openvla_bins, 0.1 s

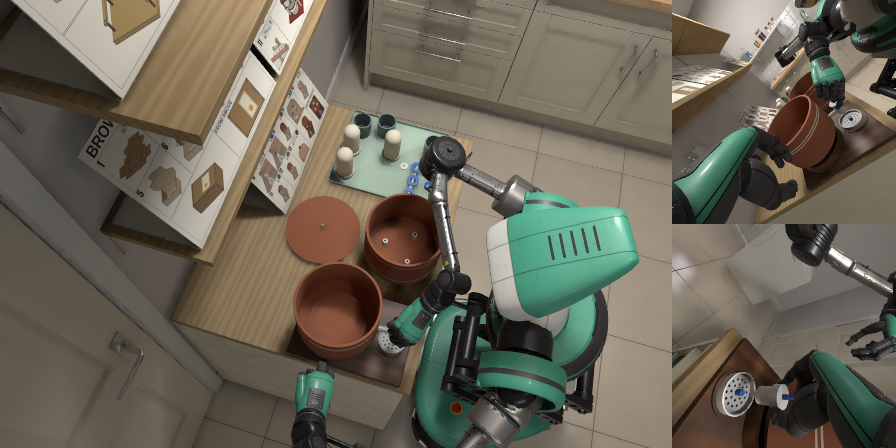R 151 264 1453, -44 20 87, -40 83 -39, 18, tips 15 24 124, 15 69 125, 7 44 67, -10 40 60, -21 39 54. L -36 355 1284, -11 15 98, -24 96 -17, 24, tips 15 -27 124, 24 -66 126, 7 -66 125, -10 -41 66, -22 -39 60. Base. Camera 1556, 0 -43 -90

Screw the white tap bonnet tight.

128 128 128 128 142 158 9 128 128 128 128 128 128 128 128 127 128 129 127 128 129 127 128 128 128 128 128 128 65 128 128 128 128 128 128 128 128 128 128 128 128 128 128 128 128 128 128
